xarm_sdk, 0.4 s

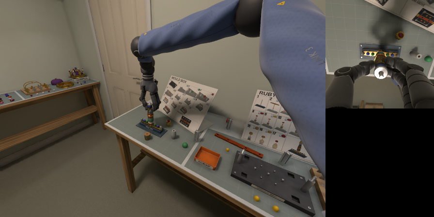R 827 104 1002, -1 0 -100, -55 -84 1, 24, tips 0 -24 176, 15 23 178, -15 22 178. Base. Head 2 28. Camera 148 1 1365, 88 3 -47, 3 -100 0
arm.set_servo_cartesian([827.2, 104.1, 1001.5, 179.6, 0.5, -33.3])
arm.set_gripper_position(132)
arm.move_thumb(0.0, -23.8, 176.5)
arm.move_index(15.2, 22.5, 178.0)
arm.move_middle(-15.2, 22.3, 178.2)
base.move(0.0, 0.0, 0.0)
head.move(2.0, 27.9)

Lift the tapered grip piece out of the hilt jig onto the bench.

arm.set_servo_cartesian([826.6, 104.1, 1011.9, 179.6, 0.5, -33.3])
arm.set_gripper_position(37)
arm.move_thumb(0.0, -12.8, 172.5)
arm.move_index(15.2, 13.1, 174.7)
arm.move_middle(-15.2, 13.3, 175.2)
base.move(0.1, 0.1, 0.0)
